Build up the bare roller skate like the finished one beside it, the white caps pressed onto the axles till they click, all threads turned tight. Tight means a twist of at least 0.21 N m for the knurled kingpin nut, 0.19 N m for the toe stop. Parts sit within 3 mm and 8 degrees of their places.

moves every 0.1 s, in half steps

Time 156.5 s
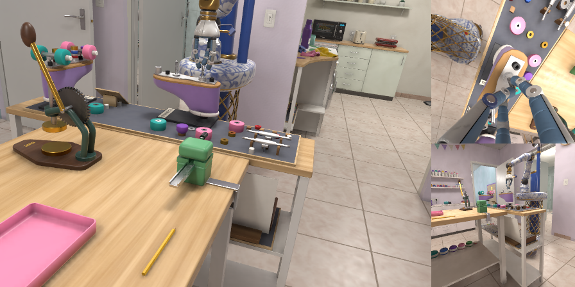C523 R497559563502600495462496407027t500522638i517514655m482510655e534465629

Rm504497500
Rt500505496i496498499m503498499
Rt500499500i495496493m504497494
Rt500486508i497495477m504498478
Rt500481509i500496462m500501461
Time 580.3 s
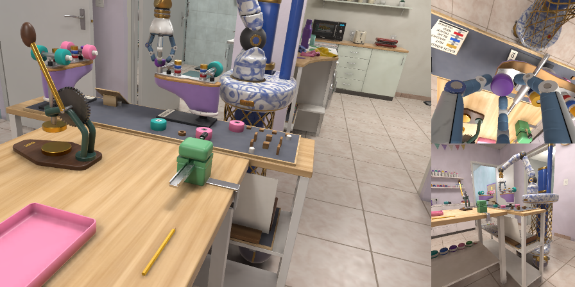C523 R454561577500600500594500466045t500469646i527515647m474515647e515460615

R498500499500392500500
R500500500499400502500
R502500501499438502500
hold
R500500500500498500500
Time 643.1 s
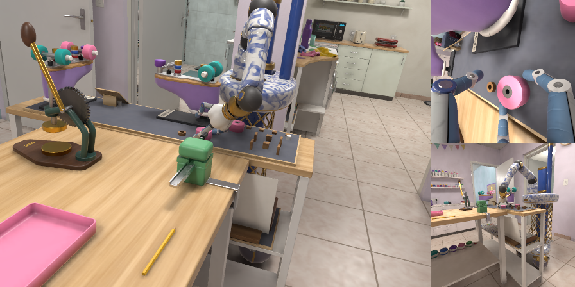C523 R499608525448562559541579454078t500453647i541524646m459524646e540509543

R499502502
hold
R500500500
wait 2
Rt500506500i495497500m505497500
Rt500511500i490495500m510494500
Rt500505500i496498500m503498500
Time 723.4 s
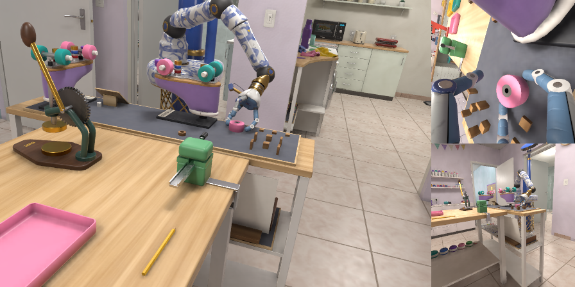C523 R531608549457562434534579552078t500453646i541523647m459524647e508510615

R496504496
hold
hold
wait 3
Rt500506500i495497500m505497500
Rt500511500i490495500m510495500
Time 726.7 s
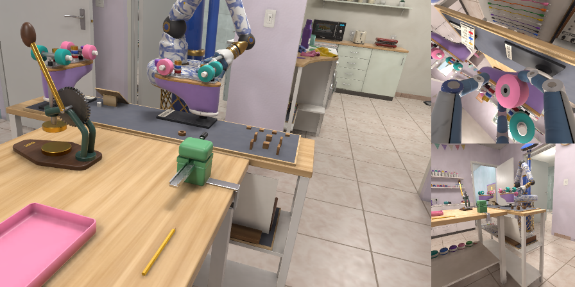C523 R494575601431552449565514426058t500464647i535518647m467517647e497474642

R430446525456546477500i481496496m516498496
R428444519456544479500i480496495m517498495
R428442515458540481500
R430446509464536485500i479497495m518498496
R436454501472528488500m519498495
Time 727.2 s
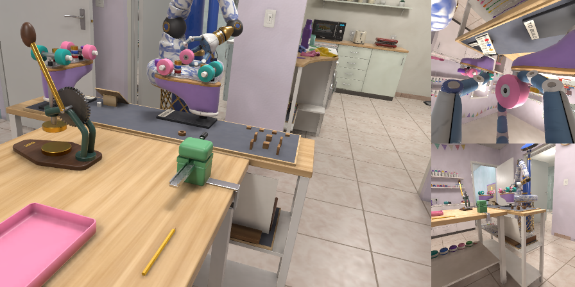C523 R474560605424549457533472410058t500464647i534517647m467517647e484463652

R448466495480520492500i478497494
R464478495486512496500i478497494m520498495
R480488496492506500500i477497494
R488494496496504500500m521499495
R494496498i476497493
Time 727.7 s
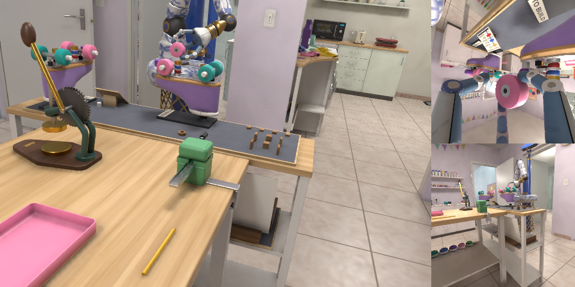C523 R467555604422548460524463410058t500464647i534517647m467517647e477460656

R498498500i475497493m522499494
Rm523498494
Ri474497493
Rm524498494
Ri473497492
Rm525498493
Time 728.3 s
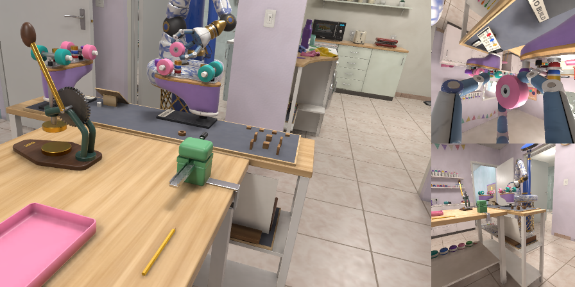C523 R467555604422547460524463410058t500464647i533518647m466518647e477460656

Ri473496492m526498493
Ri472496491
Rm527498492
hold
R506508500500502500500i471496491m528497492
R516522498502506500500m529497491
R524534494506508498500i470495490
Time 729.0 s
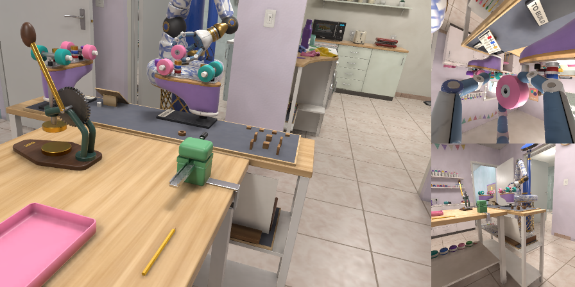C523 R469559604421548462521464409058t500464647i533518647m466518647e480461653

R526542494508510498500m530497491
R522536494506508498500i469495490
R516524494502506498500m531496490
R506512494
R500504494500500498500i468495489m531496489
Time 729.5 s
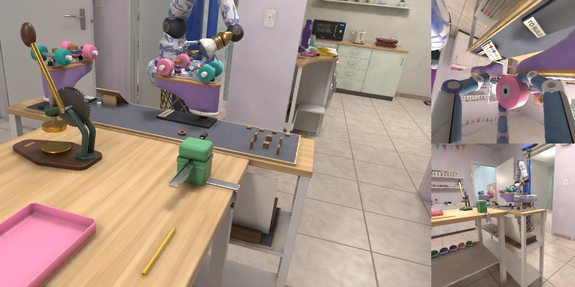C523 R473566603419550469515467407058t500464647i533518647m467518647e487466645

R498500494m532496489
Ri467495489
R500498500i467495488m533496488
Ri466495488m533495488
Rm534495488
Ri466494488
Ri465494487m535495487
R500500496
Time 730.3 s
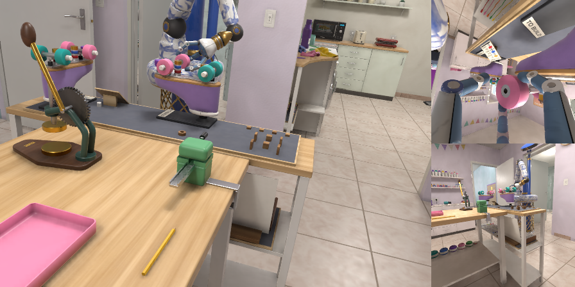C523 R473566602420551469515467407058t500464647i533518647m467518647e487466645

R498500494i464494487
R498498494m536495486
R498498496i464494486
R498500496i463494486m537494486
R498500496
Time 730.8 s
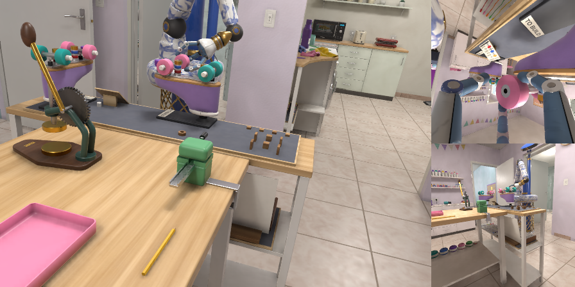C523 R473566600420551469515467407058t500464647i533518647m467518647e487466645

R498498496m538494485
R498498494i462494485
R496500492
R496500490i461493485m539494484
R496498490
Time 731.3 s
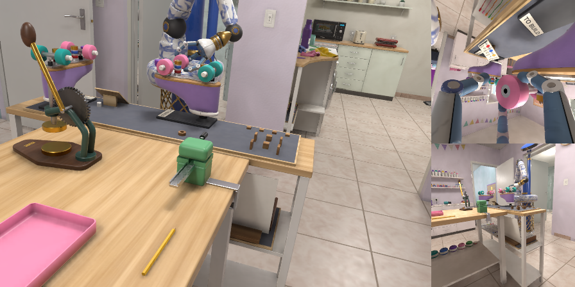C523 R472566598420551469515467407058t500464647i533518647m467518647e486467644

R496498490i461493484m539494483
R496500490i460493484m540493483
R498500490
R498498490i460493483
R496498490i459493483m541493483
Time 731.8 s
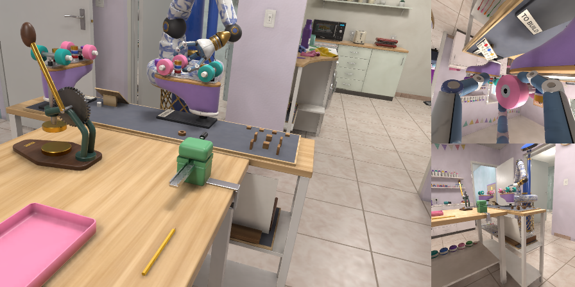C523 R471566595419551469515467407058t500464647i533518647m467518647e486467643

R496500490m541493482
R498500490
R498498490i459493482m542493481
R496498490i458493482
R496500490
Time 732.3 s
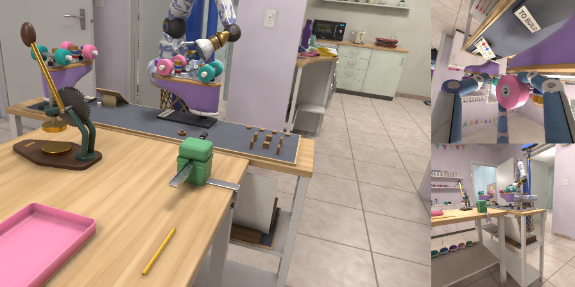C523 R470566593420551469515467407058t500464647i533518647m467518647e486467642

R498500490
R498500492
R498498492
R498498492i458493481m543494481
R498500494i458494481
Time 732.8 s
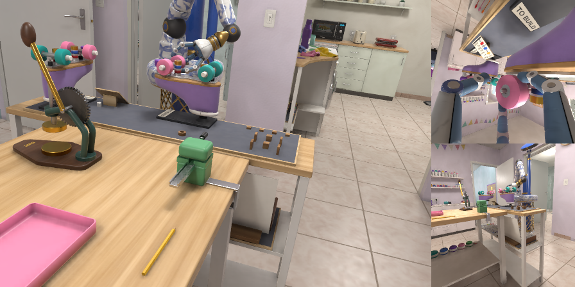C523 R469566590420551469515467407058t500464647i533518647m467518647e486468641

R498500494
hold
R500498498
Rm543494481
hold
Ri457494481
hold
Rm543495481
R498500500
R496500502
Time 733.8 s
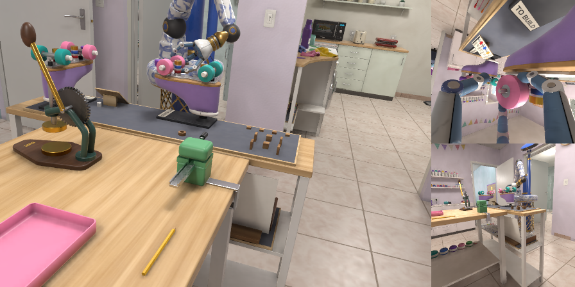C523 R469566590420551469515467407058t500464647i533518647m467518647e485468641

R494498504i457495481
R492498502
R492500502m543494481
R492500502
R492500502
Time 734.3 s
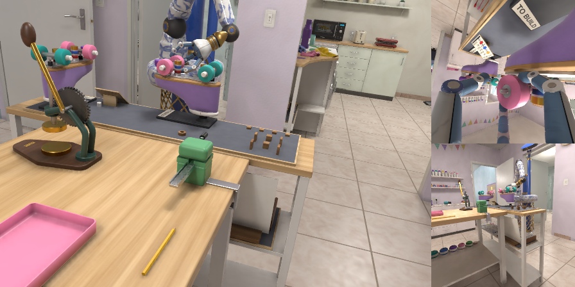C523 R468566590420551468516467407059t500464647i534519647m468520647e485467641

hold
hold
hold
R496498502m542492481
R500500500
R504500500
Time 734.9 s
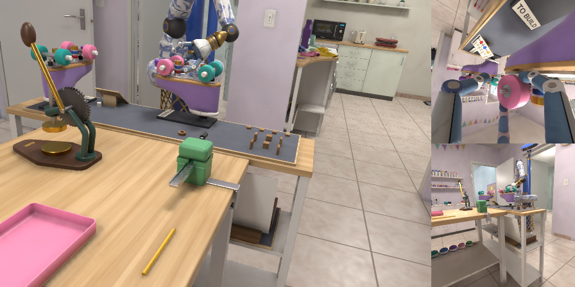C523 R468566590420551469516467407059t500464647i534519647m468520647e485467641

R506500498m541491481
R506500498
hold
hold
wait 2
Rt500497500i459496483m539494483
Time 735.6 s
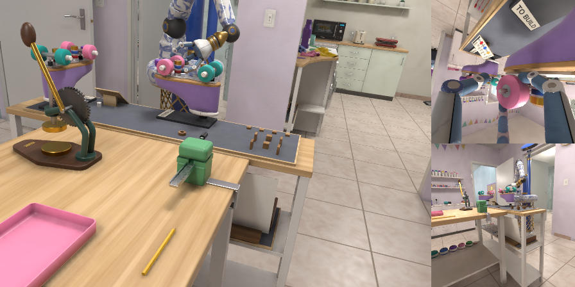C523 R469566590419551469515467407058t500464647i533519647m467519647e485468641

Rt500491500i463499485m535497486
Ri465500485m533498486
Ri466501486m532498487
Ri468500487m532499487
Ri469500488m531499488
Ri470500489
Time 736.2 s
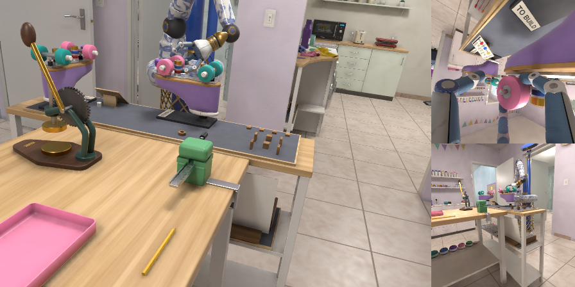C523 R469566590419551469515467407066t500456647i532521646m466520646e485468641

R504496498500498500500i471501490m530500489
Ri472501490m529500490
Ri473501491m528501490
Ri474501491m527501490
Ri475502492m526501491
Ri476502492m525502491
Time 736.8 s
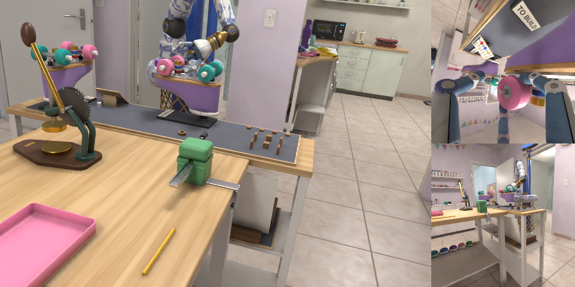C523 R469566590420551469515468407066t500456647i533522646m466521645e485468641

Ri477502493m524502492
Ri478502494m523502493
Ri479502494m522502494
Ri480502495m521502494
Ri481503495m520502495
Ri482503495m519503495
Ri483503496m518503496
Ri484503496m517503496
Ri485503497
Ri486503497m515503497
R504498498i487503497
Ri488503498m513503498
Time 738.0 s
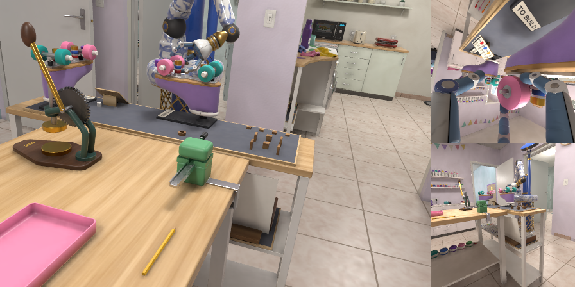C523 R469566590420551469515468407067t500456647i534522646m466522646e485468641

Ri489503498
Ri490503499m512503498
Ri492503499m511502498
Rm510502498
Ri493503499m509502499
Ri494503499m508502499
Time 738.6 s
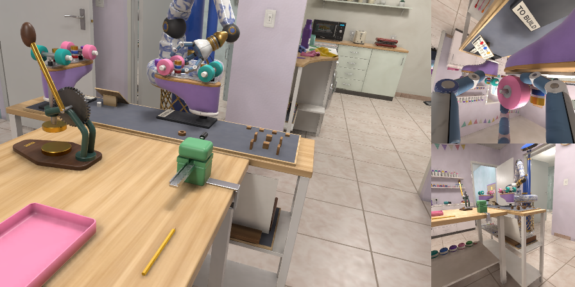C523 R469566590420551469515467407068t500456647i534523646m466523646e485468641

Ri495503499m507502499
Ri496503500m506501499
Ri497503500m505501499
Ri498503500m504501499
Ri499502499m503501499
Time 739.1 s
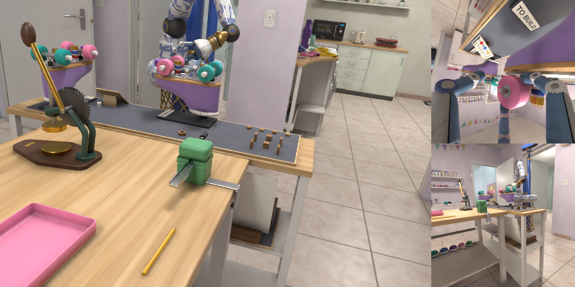C523 R469566590420551469516467407069t500456647i535524647m465524646e485468641

hold
Ri500501500m502500500
Rm501500500
Ri501500500m500499500
Ri503498500m499499500
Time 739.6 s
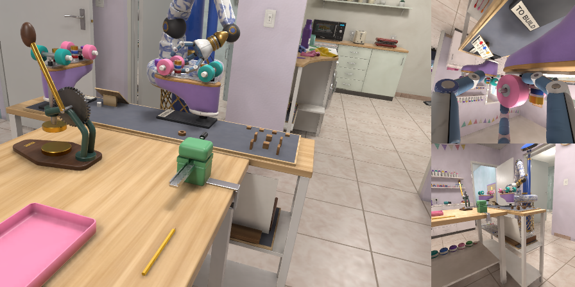C523 R469566590420551469516467407071t500456647i535526646m465523646e485468641

Ri504497500m499499500
R500498500m498500500
R510492504
R522486508m497500500
R532476513
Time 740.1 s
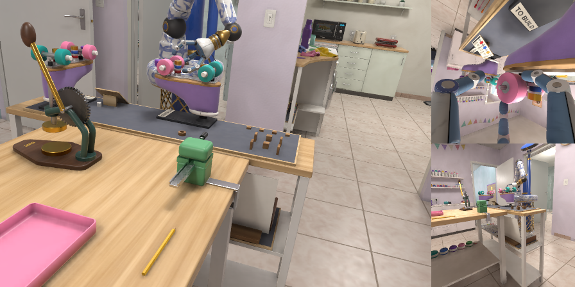C523 R472564591420551468516467407072t500455647i539522646m463523646e485467642

R538468517
R528462512
R512462504
R504476500
hold
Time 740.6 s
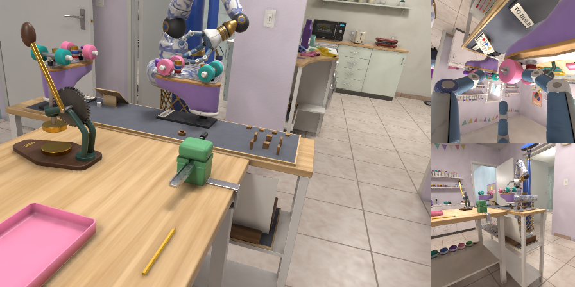C523 R477556593420551468516467407073t500455647i539522646m461523646e484465646

hold
hold
hold
hold
Rt500507500i495497501m504497501
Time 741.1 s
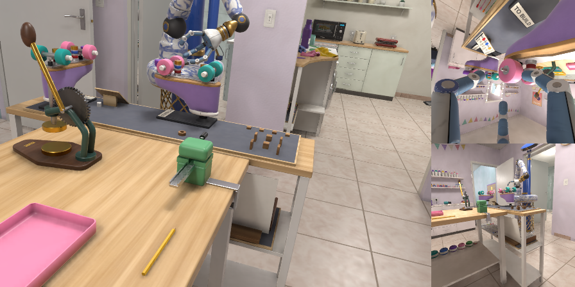C523 R478556593420551468516467407073t500455647i539522646m461523646e484465646

Rt500527500i482490500m517490500
Rt500530498i483490500m517490500
Rt500538486
Rt500540471
Rt500536469m502499500
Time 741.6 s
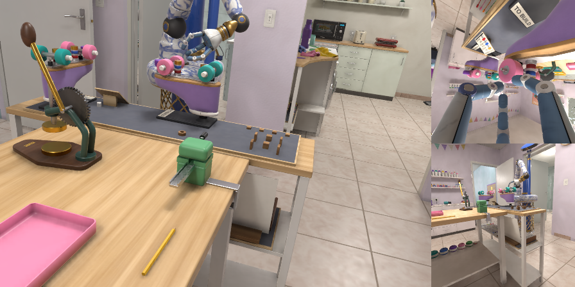C523 R478556593420551468516467407018t500500635i522513646m478513646e484465646

Rt500527472
Rt500516481
hold
Rt500503493
hold
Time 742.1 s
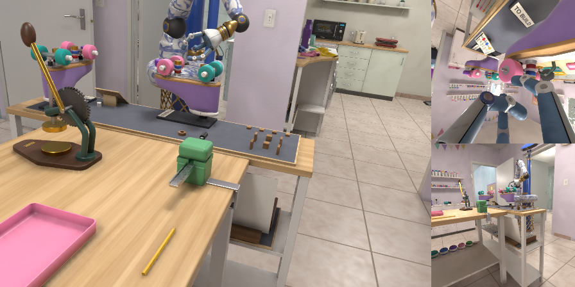C523 R478556593420551468516467407036t500528605i522512646m478513646e484465646

hold
Rt500500498
R498498504
R484496518504502500500
R467492531510504500500
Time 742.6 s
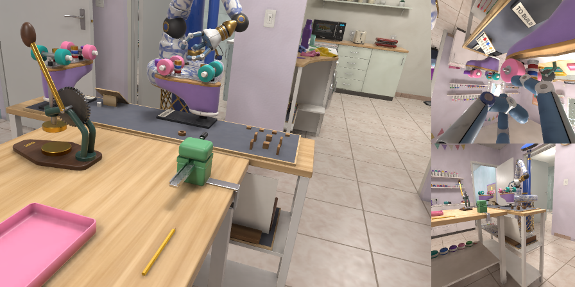C523 R476555595419551470515468406036t500529601i522512646m478513646e483464647

R445490541516508502500t500500501
R423492543524510502500
R403498530534514503500
R390504518542516501500
R384514498548518497500
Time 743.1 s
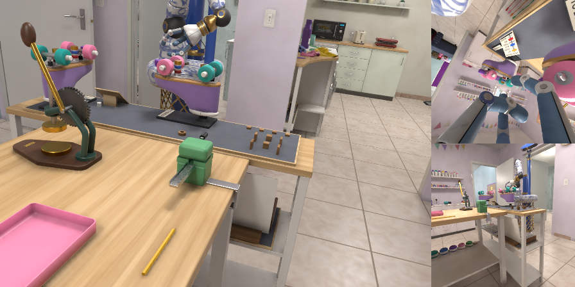C523 R453555604417555492506495400036t500529602i522512646m478513646e472460651

R384522480550518493500
R389528462552516487500
R393534450552516481500
R395542442550514475500
R401550438549512469500
